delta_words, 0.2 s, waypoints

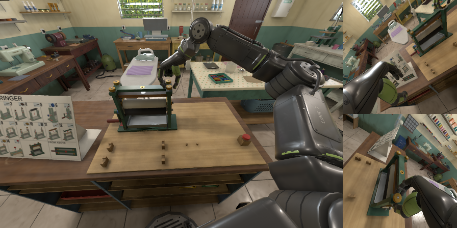R -8 243 459, 1 100 1, -95 0 30, 29, tips 15 24 124, 24 68 125, 6 68 125, -9 40 66, -21 39 59. L -418 187 125, 0 100 0, 6 0 -100, 40, tips 14 -20 124, 24 -74 126, 7 -75 125, -10 -40 66, -22 -40 59. Base. Head -18 42. Camera 527, 0 67 74, 100 0 0

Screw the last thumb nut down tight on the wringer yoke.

R down 2 away 2 ccw 24 close 6t500503500i500499500m500498500r500500500l500500500 L away 1 tipaway 0 open 1t500500500i500500500m500500500r500500500l500500499 B500500500
